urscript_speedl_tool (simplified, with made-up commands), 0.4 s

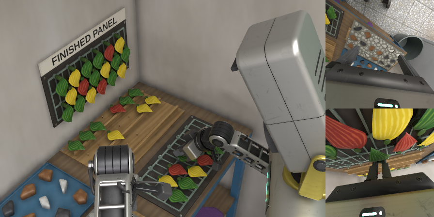R 47 998 899, -55 75 37, -58 -3 -81, 12. L -86 743 453, 0 100 0, -23 0 -97, 110. Base. Camera 1042, 0 67 74, 100 1 0

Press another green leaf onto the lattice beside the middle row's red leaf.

right: speedl(in_tool([0.007, -0.004, 0.007, -0.03, 0.07, 0.00]), a=5)
right: rq_move(234)
left: speedl(in_tool([0.000, 0.000, 0.000, 0.00, 0.00, 0.00]), a=5)
left: rq_move(0)
set_base([0.000, 0.000, 0.000])
